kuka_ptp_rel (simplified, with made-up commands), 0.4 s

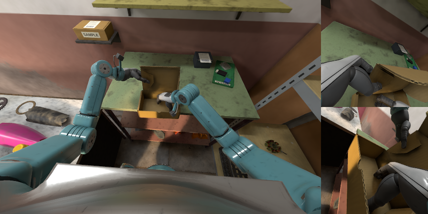R joints 35 10 -43 97 28 -72 -2, 478 4 816, 1 0 -100, 66 75 1, 85, tips 14 -3 125, 21 97 126, 5 98 124. L joints 36 14 -9 90 54 -77 53, 568 102 933, -12 -89 -44, -91 -8 42, 3, tips 14 -30 123, 21 -47 124, 5 -50 124. Torso joints 298. Base. Head 4 57. Camera 139 5 1340, 54 4 -84, 7 -100 0

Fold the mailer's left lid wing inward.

R: PTP_REL {A1 3.31, A2 1.47, A3 -2.31, A4 2.43, A5 1.76, A6 -1.91, A7 3.52}
R: GRIP(86.6)
L: PTP_REL {A1 -8.82, A2 0.40, A3 1.79, A4 9.42, A5 -0.16, A6 10.31, A7 -9.05}
L: GRIP(0.0)
